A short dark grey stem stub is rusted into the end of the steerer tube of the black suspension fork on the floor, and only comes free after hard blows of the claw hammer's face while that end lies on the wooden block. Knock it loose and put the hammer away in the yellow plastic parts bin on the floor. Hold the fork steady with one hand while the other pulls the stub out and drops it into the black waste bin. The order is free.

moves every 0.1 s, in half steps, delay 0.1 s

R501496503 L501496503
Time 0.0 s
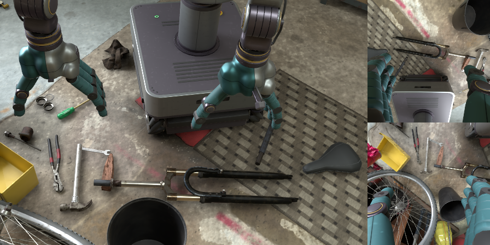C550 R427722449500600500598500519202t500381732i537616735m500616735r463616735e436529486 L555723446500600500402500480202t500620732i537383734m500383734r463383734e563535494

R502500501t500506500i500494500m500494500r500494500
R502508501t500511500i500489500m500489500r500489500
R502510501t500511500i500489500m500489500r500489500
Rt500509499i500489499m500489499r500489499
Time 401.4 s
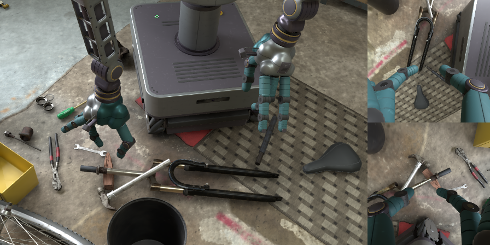C550 R453796468494599487411501546062t500444732i537664706m500534735r463665706e451599483 L576741488480598495475500597060t500546732i537336706m500457735r463336707e621548496

R527490498501462503500t500513499
R525490497501462503500t500513499
R525490497501464503500t500502499i500499501m500497499r500499500e538496487
R526490495501462503500t500506498i500494505m500488496r500496503
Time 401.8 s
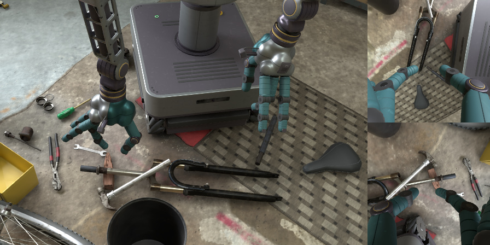C550 R458795468495599486402498520046t500458732i537664706m500532735r463665706e456597481 L576741488480598495475500597060t500546732i537336706m500457735r463336707e621548496

R526490495500462504500t500504500i500500501m500501500r500500499
R527490498500464504500t500504500i500501499m500503501r500502499
R527488498501464503500t500503501
R525488497501464503500t500501500m500498500r500500501
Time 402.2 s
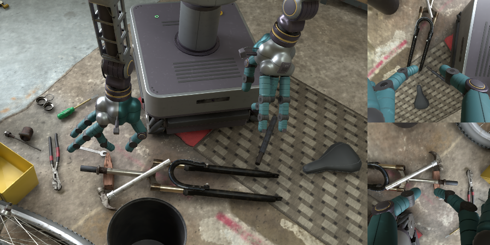C550 R463793467496599485400495493038t500463731i537663708m500529734r463664707e463596478 L576741488480598495475500597060t500546732i537336706m500457735r463336707e621548496

R524488495501462503500t500505499i500493506m500490497r500494505
R526490495501462503500t500501500i500501500m500499500r500499500
R526490495500462504500m500504501r500502498
R525490497500464504500
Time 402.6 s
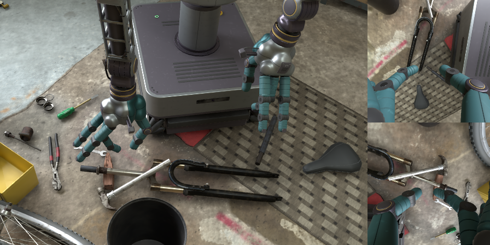C550 R469792466499599485406494466031t500466731i537660710m500525733r463661710e469594477 L576741488480598495475500597060t500546732i537336706m500457735r463336707e621548496

R525490497501464503500t500500501
R525490497501464503500
R525490497501462503500
R526488495500462504500
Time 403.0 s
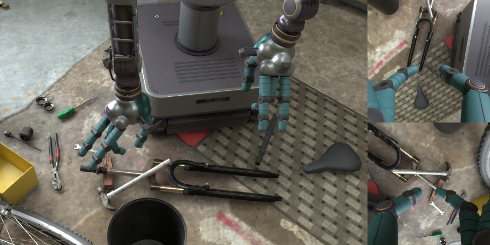C550 R474790465500599485419492442038t500465732i537664707m500531734r463665706e475593476 L576741488480598495475500597060t500546732i537336706m500457735r463336707e621548496

R525490497500464504500
R527490498501464503500
R525494502501464503500
R525494502500462504500
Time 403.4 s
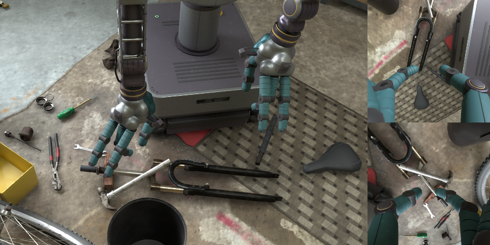C550 R479789464502599486438490422038t500465732i537664707m500531734r463665706e481592475 L576741488480598495475500597060t500546732i537336706m500457735r463336707e621548496

R529498508500462504500e549506501
R530500510500462504500e547510502
R529502514501464503500e544510503
R527502513501464503500e546510504
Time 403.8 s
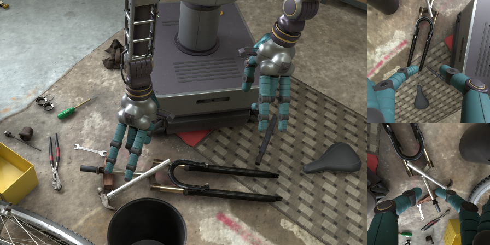C550 R485789465503599487462489408038t500466732i537664707m500531734r463665706e489592474 L576741488480598495475500597060t500546732i537336706m500457735r463336707e621548496

R529502514500464504500e543510505
R529504514500464504500e547510506
R529504514500462504500e545514507
R529504514500462504500e546512508
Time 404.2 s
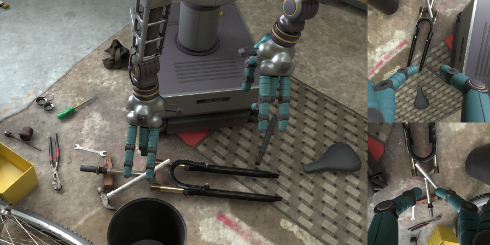C550 R491790468504599488488489401038t500466732i537664707m500531734r463665706e498593475 L576741488480598495475500597060t500546732i537336706m500457735r463336707e621548496

R529502514500464504500e544514509
R529502514501464503500e547512511
R529504514501462503500e547512513
R529506514500462504500
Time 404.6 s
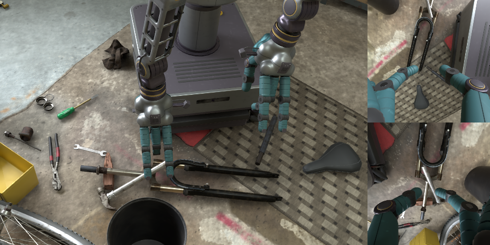C550 R496792471505599490515489402038t500466732i537664707m500531734r463665706e508595477 L576741488480598495475500597060t500546732i537336706m500457735r463336707e621548496

R527506513500464504500
R527510513500466504500
R520528508501474503500
R516546504499484502500
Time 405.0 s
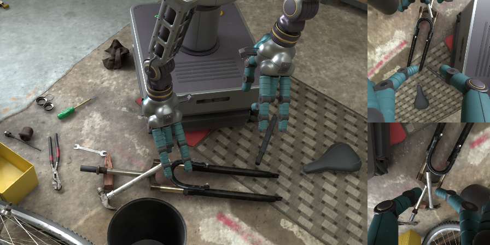C550 R502794473505600492541491409038t500466732i537664707m500531734r463665706e517598480 L576741488480598495475500597060t500546732i537336706m500457735r463336707e621548496

R507558499499494502500
R507558499
R504548495498500499500
R501536498
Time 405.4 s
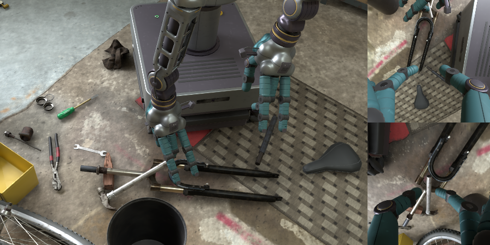C550 R505805473504600493548492413038t500466732i537664707m500531734r463665706e515608483 L576741488480598495475500597060t500546732i537336706m500457735r463336707e621548496

R501518498
hold
hold
hold
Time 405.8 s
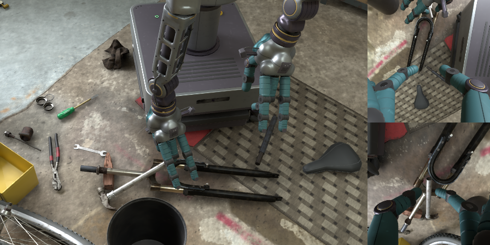C550 R505810473504600493548492413038t500466732i537664707m500531734r463665706e512613485 L576741488480598495475500597060t500546732i537336706m500457735r463336707e621548496

hold
hold
R493514495t500501500m500499500
R487530488
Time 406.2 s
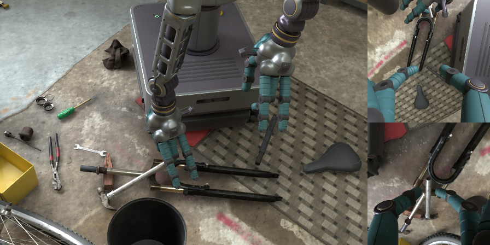C550 R505810473504600493548491413038t500466732i537664707m500531734r463665706e513613485 L576741488480598495475500597060t500546732i537336706m500457735r463336707e621548496

R486542486
R489542485
R494538489
R498530495
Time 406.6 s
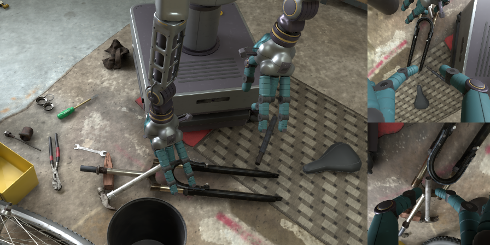C550 R503818470504600494549493413036t500466732i537664707m500531734r463665706e503621488 L576741488480598495475500597060t500546732i537336706m500457735r463336707e621548496

R501516498
hold
hold
hold
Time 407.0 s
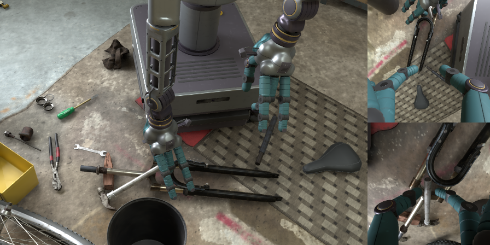C550 R502823470504600493548492413036t500466732i537664707m500531734r463665706e498626490 L576741488480598495475500597060t500546732i537336706m500457735r463336707e621548496

hold
R499500502
R500504500
R500508500
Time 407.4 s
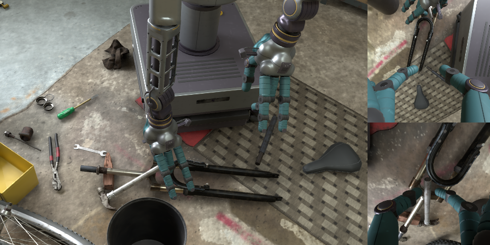C550 R502823470504600493548492413036t500466732i537664707m500531734r463665706e499626490 L576741488480598495475500597060t500546732i537336706m500457735r463336707e621548496

R503508499
R502506501
R501506498
R498504499
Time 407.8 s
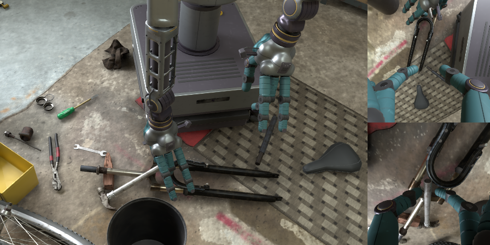C550 R503826470504600493548492413036t500466732i537664707m500531734r463665706e497629492 L576741488480598495475500597060t500546732i537336706m500457735r463336707e621548496

R499504502
hold
R502498501
hold
